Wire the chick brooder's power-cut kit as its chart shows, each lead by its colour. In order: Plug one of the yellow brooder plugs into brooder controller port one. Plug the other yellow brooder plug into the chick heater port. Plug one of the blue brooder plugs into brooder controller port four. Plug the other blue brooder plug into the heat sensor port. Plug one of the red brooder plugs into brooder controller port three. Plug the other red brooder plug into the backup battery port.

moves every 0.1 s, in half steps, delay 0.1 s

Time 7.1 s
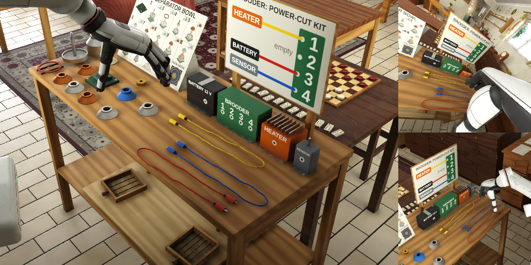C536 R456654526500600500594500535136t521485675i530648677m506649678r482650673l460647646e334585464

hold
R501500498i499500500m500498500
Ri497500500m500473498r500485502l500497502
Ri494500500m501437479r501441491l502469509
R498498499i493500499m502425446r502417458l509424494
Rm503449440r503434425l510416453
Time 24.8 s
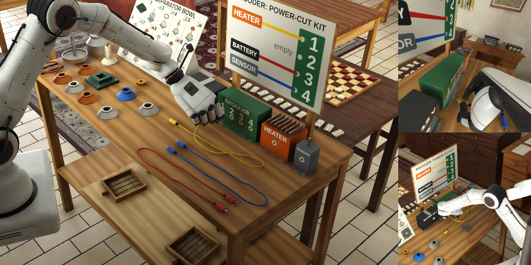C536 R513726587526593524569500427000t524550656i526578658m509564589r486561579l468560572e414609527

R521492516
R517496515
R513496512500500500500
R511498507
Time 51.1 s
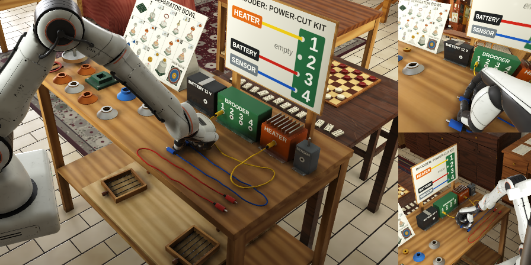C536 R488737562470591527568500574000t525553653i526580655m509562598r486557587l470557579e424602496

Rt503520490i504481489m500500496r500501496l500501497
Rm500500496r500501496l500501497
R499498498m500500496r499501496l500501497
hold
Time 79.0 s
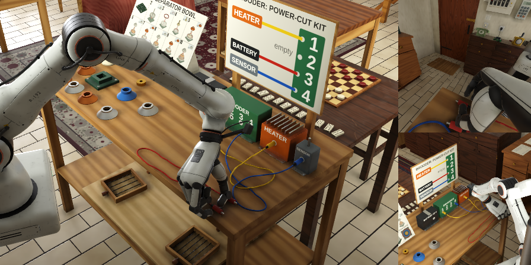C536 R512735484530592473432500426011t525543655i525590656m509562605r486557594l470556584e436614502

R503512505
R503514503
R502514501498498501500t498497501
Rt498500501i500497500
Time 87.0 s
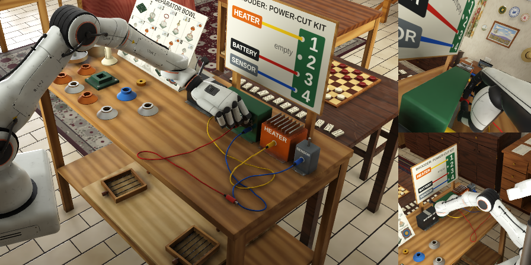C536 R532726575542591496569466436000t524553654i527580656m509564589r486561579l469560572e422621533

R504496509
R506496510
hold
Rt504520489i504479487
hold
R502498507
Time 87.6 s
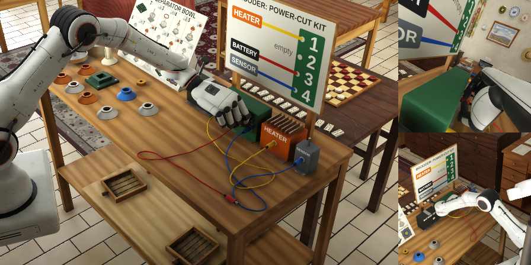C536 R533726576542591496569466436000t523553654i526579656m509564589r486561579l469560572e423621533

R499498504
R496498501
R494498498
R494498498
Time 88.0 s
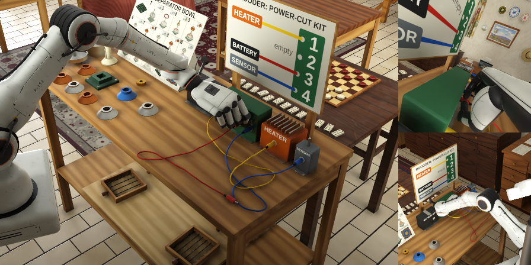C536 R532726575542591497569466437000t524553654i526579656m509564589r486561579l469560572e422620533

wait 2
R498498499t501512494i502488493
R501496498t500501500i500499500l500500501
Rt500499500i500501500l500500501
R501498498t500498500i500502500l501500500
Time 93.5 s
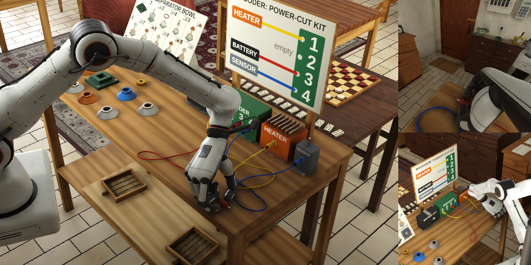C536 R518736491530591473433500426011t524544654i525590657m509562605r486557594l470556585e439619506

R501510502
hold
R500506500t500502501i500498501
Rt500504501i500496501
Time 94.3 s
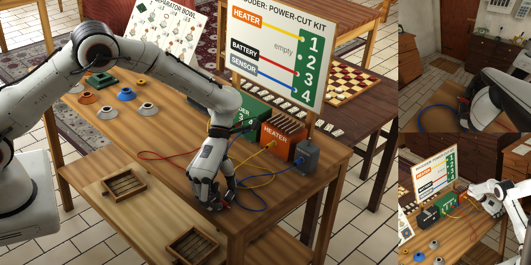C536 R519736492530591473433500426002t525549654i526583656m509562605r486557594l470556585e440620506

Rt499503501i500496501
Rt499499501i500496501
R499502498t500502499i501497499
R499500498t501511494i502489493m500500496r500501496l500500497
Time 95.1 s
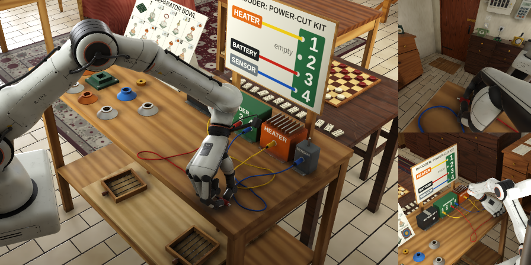C536 R519731492530591473433500426000t524552653i526579655m509562599r486557588l470557580e438617505

R488408524502482494500t502509496i502491496m500500496r500501496l500501497
R484402537502474492500m500500496r500501496l500501497
R478414552502468492500t502512495i501488494m500500496r500501496l500501497
R475434564502464494500t503514493i502486492m500500496r499501496l500501497
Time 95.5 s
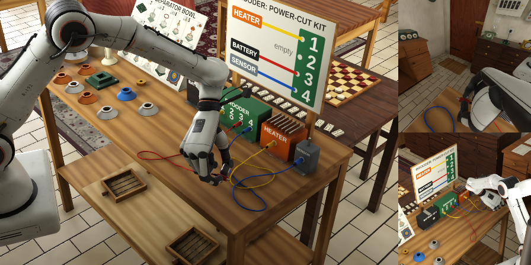C536 R515710502541590483451505413000t524552654i526579656m509562593r486558583l470558575e423603504

R474458576501464496500t503517492i503484491m500501496l500501497
R474474586499462498500t503519491i504482490r499502498l500501498
R471490589498462499500t503521489i503480488m500502498
R470496591499462502500r500502499
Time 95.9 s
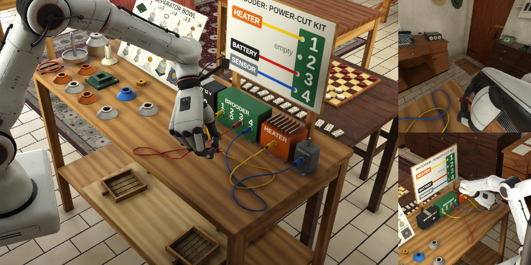C536 R510705520545589493475505403000t524552654i526579656m509563589r486560580l469559573e412597507

R472498594500462500500t504522489i504479488
R472498594500462500500
R470498593500462500500
R469498597500462500500
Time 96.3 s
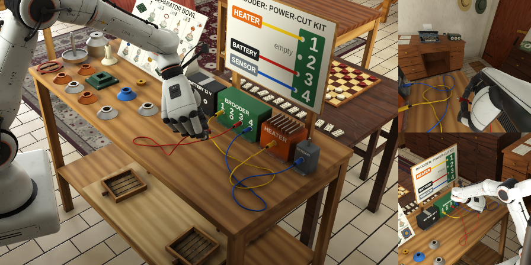C536 R503705544545589506507503400000t524552654i527579656m509564589r486561580l469559572e405595511

R471498598501464498500
R470498600502462499500t504521489i503480488r500501499
R470498600502462499500
R470500602502462499500t505523488i504479487
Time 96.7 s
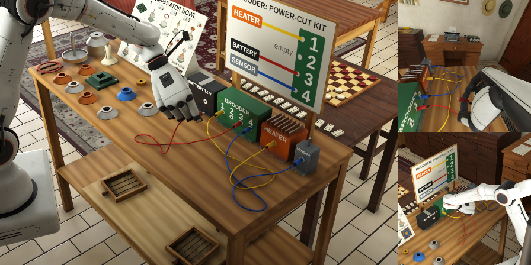C536 R498705564543589517531503405000t524552654i526578656m509564589r486561579l469559572e401595515

R470508602502464499500
R472518598500464500500
R477540587497466503500
R483562574495468505500
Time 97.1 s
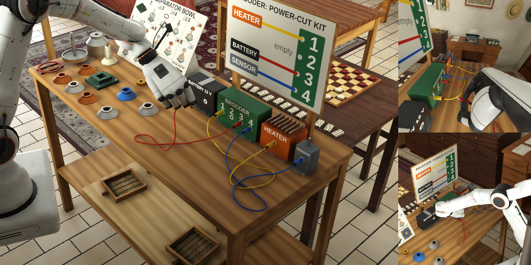C536 R490712589535590526557501418000t524552654i526578656m509564589r486561579l469559572e399598522

R495572561495474505500
R506568549497480503500
R514548533499486502500
R516526517
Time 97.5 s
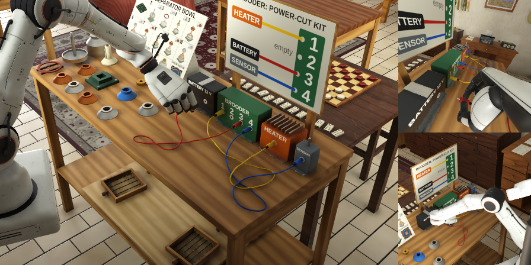C536 R491725598530592526567499426000t524552654i526578656m509564589r486561579l469559572e404606531

R511506505
R506502500502498501500t504521489i504481489
Rt504517491i503485491m500500499r499501499l500501499
Rt503513494i502489494m500501498r499501498l500501498
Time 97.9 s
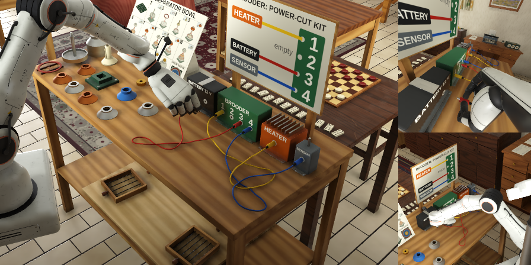C536 R492726600529592527568500427000t524552654i526579656m509564588r486562579l469560572e405607532

Rt503510495i502491495m500500499l500500499
R499498498501500498500
Rm500499501r500500501l501499501
hold
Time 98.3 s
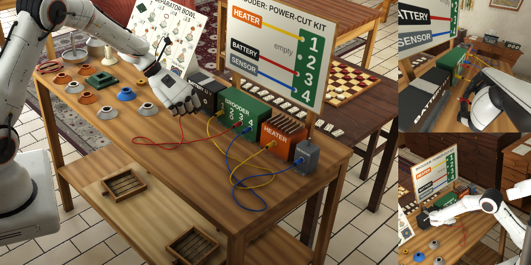C536 R492726600530591528568500427000t525552654i526579657m509564588r485562578l468560571e405607532

R502498499
R512496509499502502500
R524496521497502505500
R528496526497500505500
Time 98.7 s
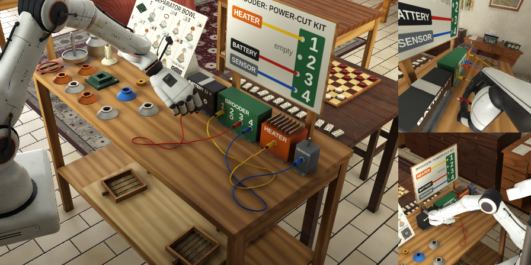C536 R496726603528593526568500426000t525552654i526579657m509564588r486562579l468559572e406610534

R526498525497500503500t503513494i502488494m500500501
R522496520t503515493i502486492
R519498515500500500500t504517492i503484491
R514498510t504520490i504482489
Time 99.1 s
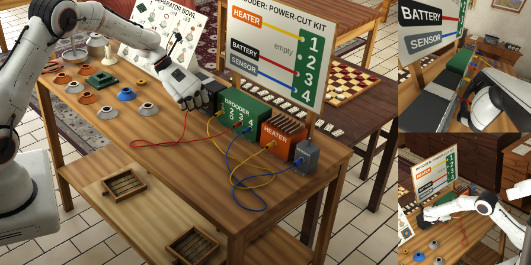C536 R500726607527593524568500426000t525552654i526579656m509564589r486562579l468559572e410615537

R511496507t503516492i503485492m500500499
R507496506t503511495i502489494r500500499
Rt504513494i503487493
R503496503t504516492i502484491
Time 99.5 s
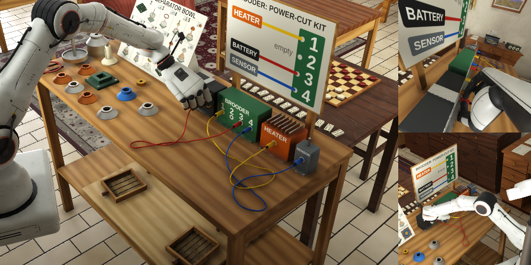C536 R502726608527593524567500426000t525552654i527579657m509564588r486562578l468559572e410616538

Rt504518491i502482490m500500501r499500500
Rt505521489i504481489
Rt505522488i504479487
Ri502478486
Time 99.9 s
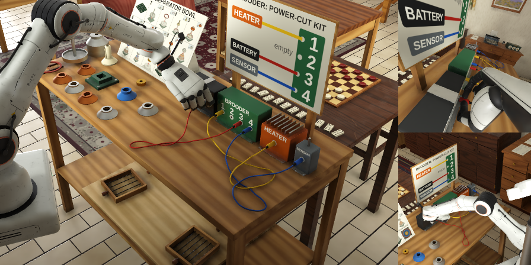C536 R502726608527593525567500426000t525553654i527579657m509564589r485561579l468559572e410616538

hold
hold
R503496505
R502496507
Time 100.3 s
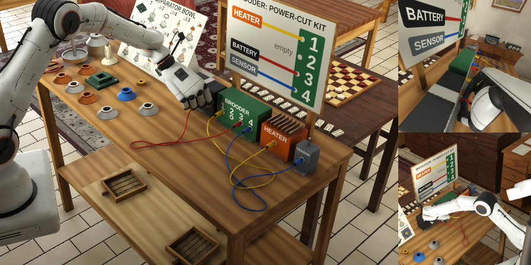C536 R502726608527593525567500426000t524553654i527579656m509564589r485561579l468559572e411616538

R504496509
R506496510
R506494510
R508494510
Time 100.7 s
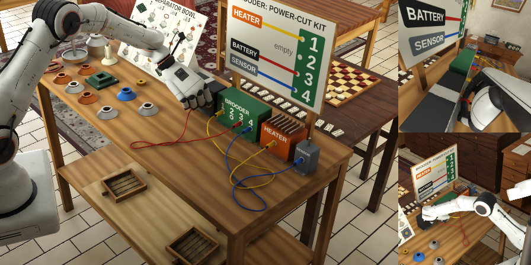C536 R502726609527593525567500426000t525553654i526579657m509564589r485561579l468559572e411617539

R506496508
R504496507
hold
hold
hold
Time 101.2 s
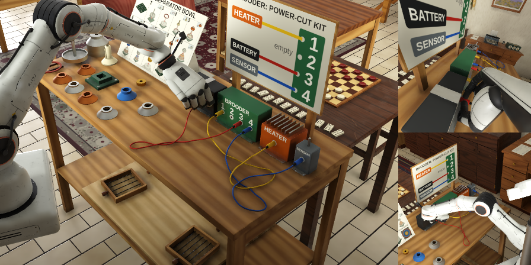C536 R503726609527593525567500426000t524553654i526579656m509564589r485561579l468559572e411617539

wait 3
R500496506
R497496503
R496496501
R494496498
hold
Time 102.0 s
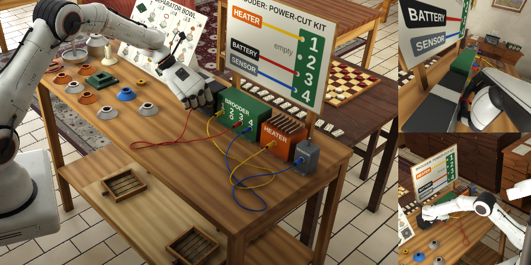C536 R502726609527593525567500426000t525553654i527579657m509564589r485561579l468559572e411617538

hold
R498496499t504517492i503483491
R501498498t502506497i501494497
Rt500499500i499500500l500500501
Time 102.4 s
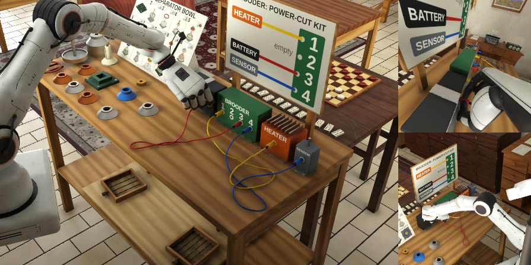C536 R502726609527593525567500426000t526552654i528579657m509564589r485561579l468559572e411617538

Ri499501500l500500501
R500498500t500498500i500501500l501500500
Rt500498500i500502500l501500500
Rt500494500i499506499m500499503r500499502l501499501
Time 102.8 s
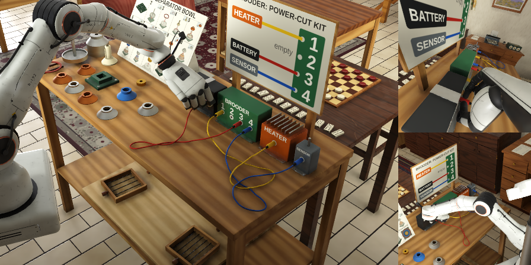C536 R503726609527593525568500426002t525550654i526582657m509564589r485561579l468559572e411617538

R499496498t499494500i498508499m500499508r500500505l500500504
R497478495t499497500i499505499m500497510r500499506l501499505
R494458492i499501500m500499510r501495507l502497508
R490438489t499494500i499505500m500500507r501497508
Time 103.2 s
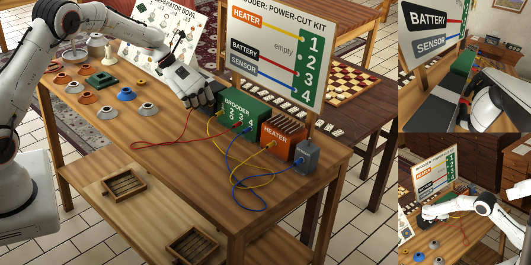C536 R502722609527593525568500426008t524545654i525589656m509561600r485559586l469557578e410615537

R487430486t499488502i499510500m500500503r500499506l500500504
R480420482t498485506i498514506m500500503r500500503l500500503
R474414475499500502500t497487510i497512510r500500503
R465418466t498492508
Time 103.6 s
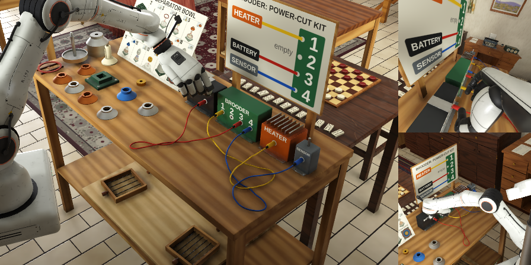C536 R498706605527593525568500426032t522529661i522604663m509561605r486557593l469556584e405606530

R455424457t497498504i499503504l501499501
R447438451t498500501
R439444447
R436452442t502499501
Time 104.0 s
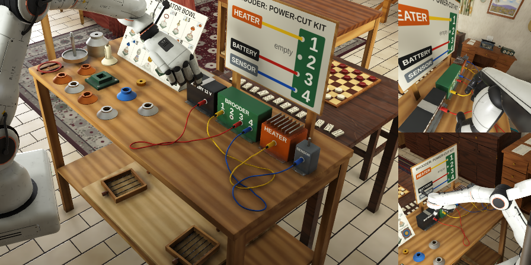C536 R488692595527593525568500427036t519527665i521607667m509561605r486557594l470555585e395595517

R438456443
R450468454
R466480471
R482490483
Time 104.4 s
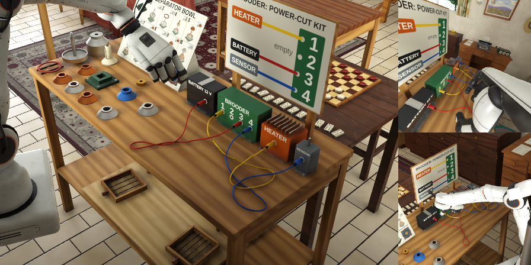C536 R477684586527593525568500427037t521526666i521607667m509561605r486557594l470555585e387588506

R492494490
hold
hold
hold
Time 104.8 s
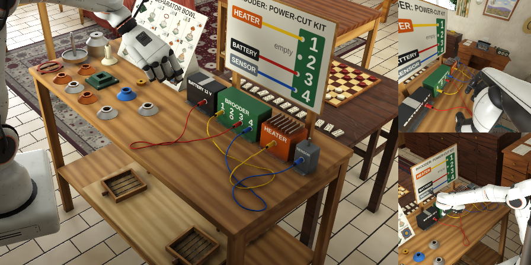C536 R476684585527593525568500426037t521526666i521607667m509561605r486557594l470555585e387588505

hold
hold
hold
hold
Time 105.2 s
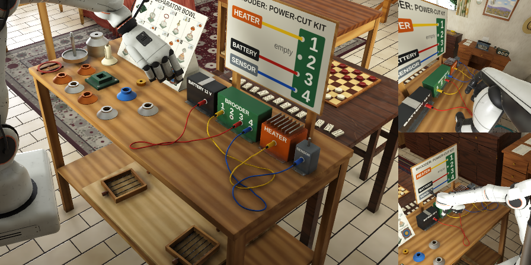C536 R476684585527593525568500426037t521526666i521607667m509561605r486557594l470555585e387588506

hold
hold
hold
hold
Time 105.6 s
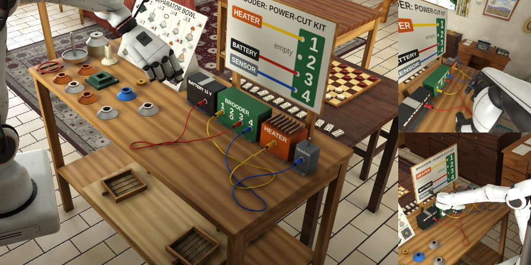C536 R476684585527593525568500426037t521526666i521607667m509561605r486557594l470555585e387588505

done
